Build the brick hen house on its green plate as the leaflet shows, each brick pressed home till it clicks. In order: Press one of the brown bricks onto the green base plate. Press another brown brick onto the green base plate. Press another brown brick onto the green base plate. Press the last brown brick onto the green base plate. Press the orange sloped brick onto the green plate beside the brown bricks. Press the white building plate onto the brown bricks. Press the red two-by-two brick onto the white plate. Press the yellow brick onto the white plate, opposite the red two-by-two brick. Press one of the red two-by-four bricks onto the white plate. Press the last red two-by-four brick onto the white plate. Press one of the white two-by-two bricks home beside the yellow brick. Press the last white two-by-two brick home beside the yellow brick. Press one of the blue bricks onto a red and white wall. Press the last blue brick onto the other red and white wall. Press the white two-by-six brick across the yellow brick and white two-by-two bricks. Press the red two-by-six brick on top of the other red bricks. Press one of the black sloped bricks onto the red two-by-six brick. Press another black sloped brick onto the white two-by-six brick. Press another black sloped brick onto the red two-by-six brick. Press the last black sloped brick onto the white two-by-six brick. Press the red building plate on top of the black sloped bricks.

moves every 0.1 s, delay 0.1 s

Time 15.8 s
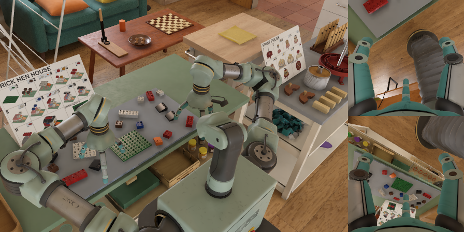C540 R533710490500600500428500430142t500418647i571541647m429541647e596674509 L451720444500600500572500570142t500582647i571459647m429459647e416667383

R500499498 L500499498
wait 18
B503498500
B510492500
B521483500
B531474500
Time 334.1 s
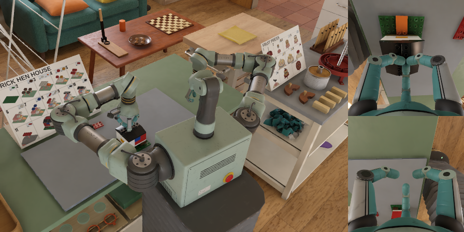C540 R539752578500600500522500402031t500476632i520512633m480512633e609693566 L462752523495600501404495528003t500510633i509495633m492496633e414702475

hold
hold
hold
L500500498
hold
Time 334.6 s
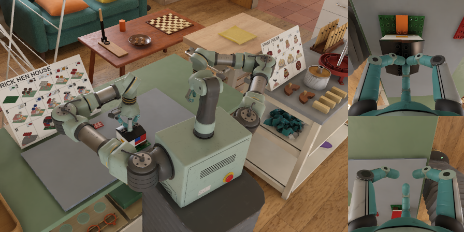C540 R539752578500600500522500402031t500476632i520512633m480512633e609693566 L462753523494600501404494528003t500510633i509495633m492496633e414702475

L501501499
L500501499
hold
hold
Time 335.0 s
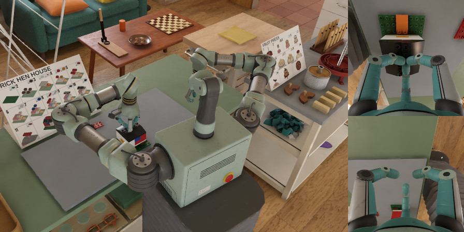C540 R539752578500600500522500402031t500476632i520512633m480512633e609693566 L462753523494600501404494528003t500510633i509495633m492495633e415703475

hold
Lt500492494i490507491m509507493
L500499499t500497498i496503497m503502498
L500498499t500501500i501500500m499500500
L500496499t500502500i502499500m498499500
L500491498t500504500i503498500m497498500
L499487498t500505500i504497500m495497500
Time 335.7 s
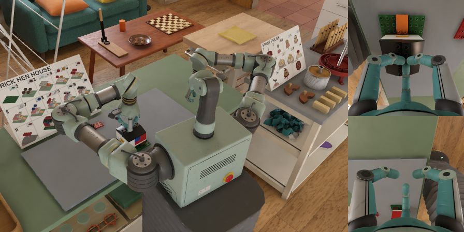C540 R539752578500600500522500402031t500476632i520512633m480512633e608693566 L462753523494600501404494528007t500512633i510494633m491495633e415702475

L494486500t500503500i503498500
L488489502
L483491503
L482492503
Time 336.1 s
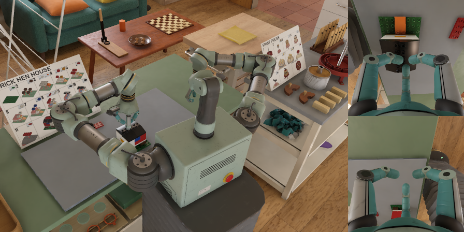C540 R539752578500600500522500402031t500476632i520512633m480512633e609693566 L459749524494600501404494528014t500515633i513492633m487492633e414699474

L487494502i500500499
Lm500500499
hold
hold
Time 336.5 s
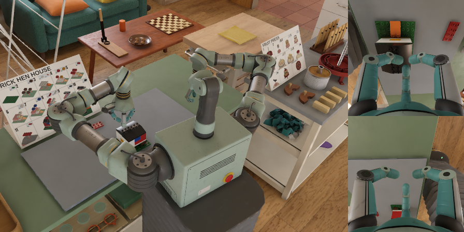C540 R539752578500600500522500402031t500476632i520512633m480512633e609693566 L456748525495600501404495528014t500515633i513492632m487493632e413698473

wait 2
Lt500489505i492505501m508505501
Lt500487503
Lt500485500i492505501m508505501
Lt500486497i492505501m509505501
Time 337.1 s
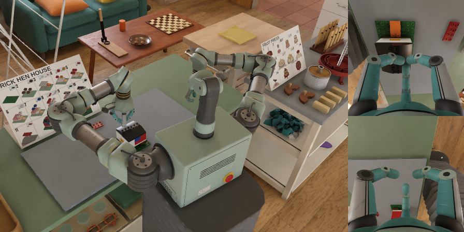C540 R539752578500600500522500402031t500476632i520512633m480512633e609693566 L456748525494600501404494528002t500507637i508495634m492495634e413698473

Lt500488496i492505500
Lt500490496i492506500m508506500
Lt500491495i492506500m508506500
Li492506499
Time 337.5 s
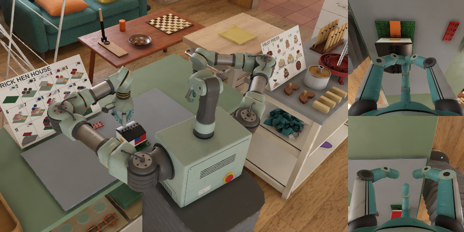C540 R539752578500600500522500402031t500476632i520512633m480512633e609693566 L456748525494600501404494528000t500504641i506495639m494495639e413698473

Lt500490495m508506498
Lt500492496
Lt500492497
Lt500492496
hold
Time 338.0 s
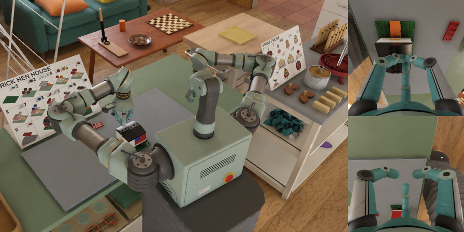C540 R539752578500600500522500402031t500476632i520512633m480512633e609693566 L456748525494600501404494528000t500506645i506496643m494496643e413698473

L499500498
L499507498
L499515498e499517500
L500519498e499519500
L500518498
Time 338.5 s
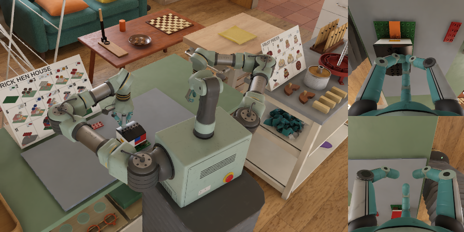C540 R539752578500600500522500402031t500476632i520512633m480512633e609693566 L456752525494600501404495528000t500506645i506496643m494496643e412702473

L500514499
L500515498i490506495
L500515498i487507493m514507492
L500515498i490505495
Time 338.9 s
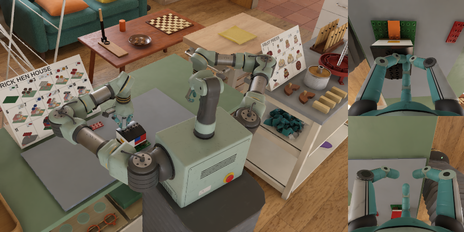C540 R539752578500600500522500402031t500476632i520512633m480512633e609693566 L456753525494600501404494528000t500507645i506498642m494498642e412703473

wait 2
L499510497
L499506497m511505494
L498501498
L498497498
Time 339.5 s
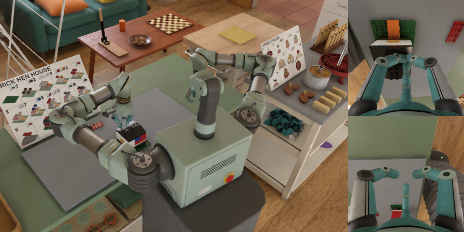C540 R539752578500600500522500402031t500476632i520512633m480512633e608693566 L456753525494600501404494528000t500508645i505499642m494499642e413703473

L500492497
L501487496
L502485496
L501487497
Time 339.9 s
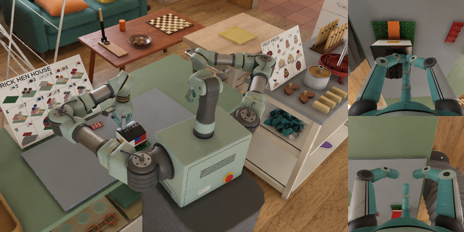C540 R539752578500600500522500402031t500476632i520512633m480512633e608693566 L456752525495600501404495528000t500507645i506497643m494497643e413702473

L501491498
L500495499
hold
hold
